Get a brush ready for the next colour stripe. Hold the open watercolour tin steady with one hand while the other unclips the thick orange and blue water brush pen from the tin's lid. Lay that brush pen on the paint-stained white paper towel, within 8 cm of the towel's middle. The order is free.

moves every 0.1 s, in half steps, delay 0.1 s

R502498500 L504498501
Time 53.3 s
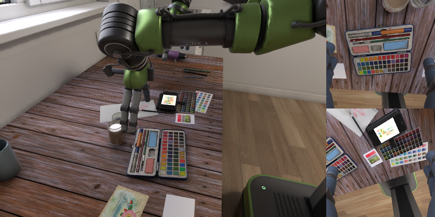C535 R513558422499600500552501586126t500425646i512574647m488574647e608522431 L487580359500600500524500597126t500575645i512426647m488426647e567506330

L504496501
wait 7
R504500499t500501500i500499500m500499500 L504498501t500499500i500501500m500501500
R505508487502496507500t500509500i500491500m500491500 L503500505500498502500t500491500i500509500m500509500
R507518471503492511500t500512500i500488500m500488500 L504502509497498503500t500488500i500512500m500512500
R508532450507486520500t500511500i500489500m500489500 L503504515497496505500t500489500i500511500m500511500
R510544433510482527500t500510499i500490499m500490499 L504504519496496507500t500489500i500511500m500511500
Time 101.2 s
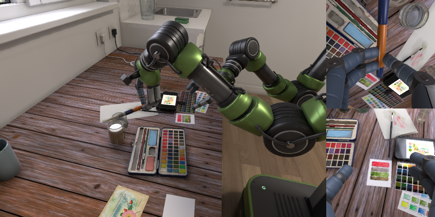C535 R531593402426567503496491600086t500448646i512551647m488551646e644601424 L490587380493599511440487579005t500512646i512489644m488491644e577576339

L489506555505540503500
L487506561505546505500
L486506565505548505500
L486508565505548505500
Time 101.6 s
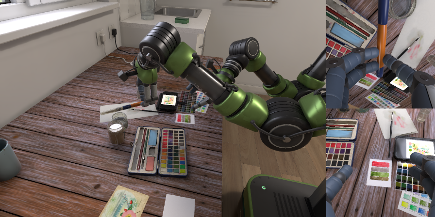C535 R531593402426567503496491600086t500448646i512551647m488551646e644601424 L488588387494599514455485588005t500512646i512489644m488491644e574572341

L486510565505548503500
L487516561507548504500
L489526555507546504500
L491538547505538503500
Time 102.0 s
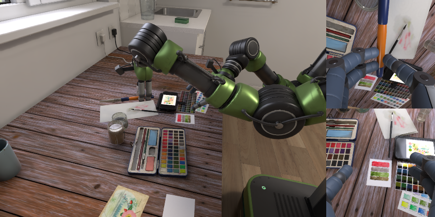C535 R531593402426567503496491600086t500448646i512551647m488551646e644601424 L486590398497598518483481597005t500512646i512489644m488491644e569563345

L493554539503528503500
L497574528
L500590516
L502590507
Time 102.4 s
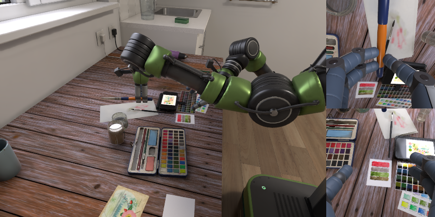C535 R531593402426567503496491600086t500448646i512551647m488551646e644601424 L484599404498598520497480598005t500512646i512489644m488491644e567560347

L501582502
L502564500
L502546499
L502526499
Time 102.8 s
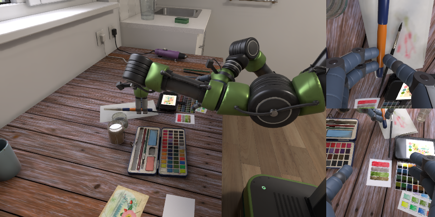C535 R531593402426567503496491600086t500448646i512551647m488551646e644601424 L484611405498598521498479598005t500512646i512489644m488491644e567560347

hold
L502504499
hold
hold
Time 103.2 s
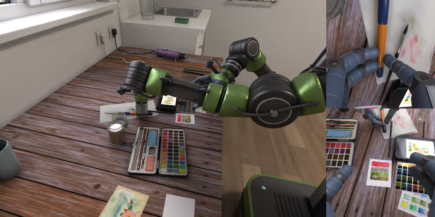C535 R531593402426567503496491600086t500448646i512551647m488551646e644601424 L484614405498598521498479598005t500512646i512489644m488491644e567561347

Lt500504499i500496500m500496500
Li500496499m500496499
Lt500504498i500496499m500496499
Lt500505499i500497500m500497500
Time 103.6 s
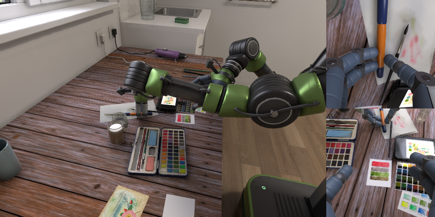C535 R531593402426567503496491600086t500448646i512551647m488551646e644601424 L484614405498598521498479598010t500515645i512486643m488488643e567561347

Lt500507500i500501502m500500502
Lt500509501i500504501m500504501
Lt500508501i500504501m500504501
Li500502501m500503501
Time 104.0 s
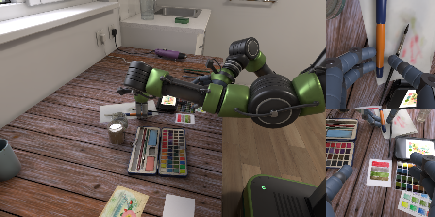C535 R531593402426567503496491600086t500448646i512551647m488551646e644601424 L484614405498598521498479598018t500522645i512487644m488488644e567561347

Lt500502500
Li500500502m500499502
Li500499501
Li500499501
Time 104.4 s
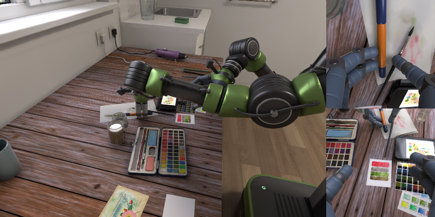C535 R531593402426567503496491600086t500448646i512551647m488551646e644601424 L484614405498598521498479598020t500526645i512488646m488490646e567561347

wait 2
L502488499
L502472499
L503450497
L505428495
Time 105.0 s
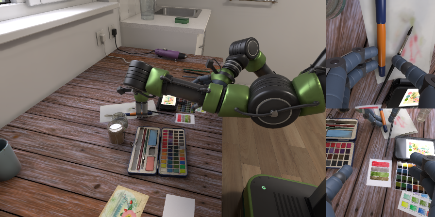C535 R531593402426567503496491600086t500448646i512551647m488551646e644601424 L484612405498598521498479598021t500526645i512487646m488489646e567561347

L517408490
L533394481
L561396469
L584408459
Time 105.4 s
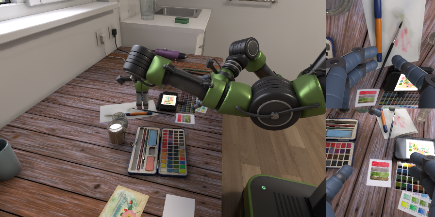C535 R531593402426567503496491600086t500448646i512551647m488551646e644601424 L486601403498598521498479598021t500526645i512487646m488489647e568562346

L597426456
L595442457
L581456464
L565468470
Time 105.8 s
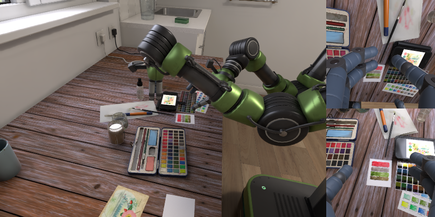C535 R531593402426567503496491600086t500448646i512551647m488551646e644601424 L500587396497598521498479598021t500526645i512487646m488489647e576574342

L542480481
hold
L511494497
hold
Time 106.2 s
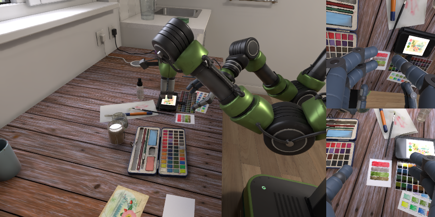C535 R531593402426567503496491600086t500448646i512551647m488551646e644601424 L506584393498598521498479598021t500526645i512487646m488489647e579577341

hold
hold
hold
hold
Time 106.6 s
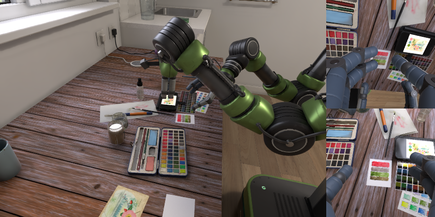C535 R531593402426567503496491600086t500448646i512551647m488551646e644601424 L506584393498598521498479598021t500526645i512487646m488489647e579577341

hold
hold
hold
hold
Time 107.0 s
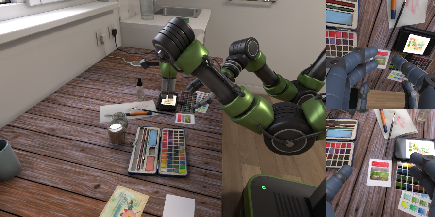C535 R531593402426567503496491600086t500448646i512551647m488551646e644601424 L506584393498598521498479598021t500526645i512487646m488489647e579577341

done
